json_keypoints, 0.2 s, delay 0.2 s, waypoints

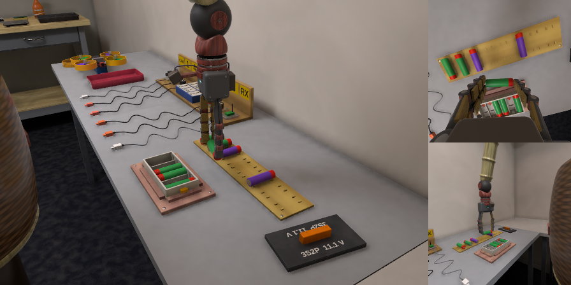R 557 -154 91, 0 0 -100, -46 -89 0, 69. Camera 96 -689 463, 58 67 -47, 75 -66 -3
{"arm": {"points": [557.2, -154.6, 211.1, 577.7, -115.0, 91.2, 536.4, -193.9, 91.1]}}

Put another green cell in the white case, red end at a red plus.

{"arm": {"points": [537.7, -152.2, 212.2, 542.9, -110.8, 92.3, 531.9, -193.3, 92.2]}}
